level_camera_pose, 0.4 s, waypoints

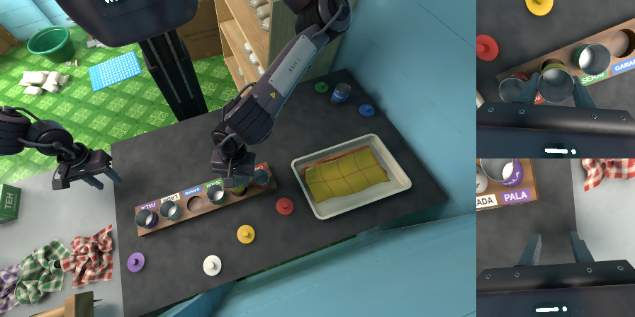R -443 583 203, 6 98 -19, -97 1 -26, 47. L -55 600 204, -3 98 -19, -99 0 14, 51. Base. Camera 693, -7 91 42, 100 8 0
R389646301506598481403501474047 L486650301497598481401500514051 B500500500

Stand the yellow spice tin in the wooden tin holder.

L487652299498598480401500514041
